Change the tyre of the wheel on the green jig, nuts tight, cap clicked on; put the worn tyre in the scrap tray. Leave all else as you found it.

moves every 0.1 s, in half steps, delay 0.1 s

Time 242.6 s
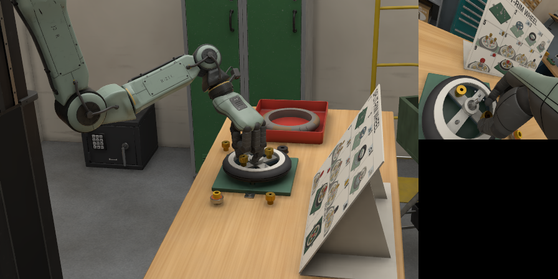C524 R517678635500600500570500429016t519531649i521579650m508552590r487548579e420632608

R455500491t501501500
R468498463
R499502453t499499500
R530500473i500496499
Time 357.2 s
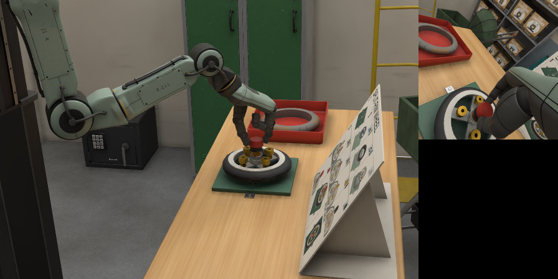C524 R523669639500600500597500523017t520532648i520582650m508554575r487551567e415633602

hold
hold
hold
R500508500
R502514500500502502500
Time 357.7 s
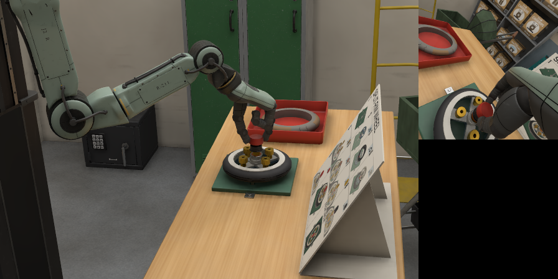C524 R523668639500600500597500523017t520532648i520582650m508554575r487551567e415633602

R502516498
R502512500
R500508500
hold
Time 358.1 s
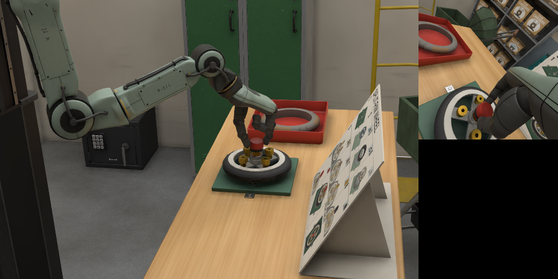C524 R523671639499600500597501522017t520532649i520582650m508554575r487551567e415633602

hold
hold
R500504500t500508498i501492498
R500508502t499500500i500500501
